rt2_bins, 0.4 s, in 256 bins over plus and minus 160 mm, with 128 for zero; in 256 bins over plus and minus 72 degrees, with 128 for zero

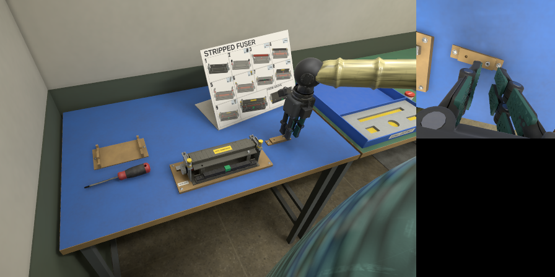R 513 -570 61, 0 0 -100, -30 -96 0, 24. Base. Camera 174 101 671, 55 -47 -69, -63 -78 3

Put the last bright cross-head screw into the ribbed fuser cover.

0 128 129 128 128 128 128 200 128 128 128
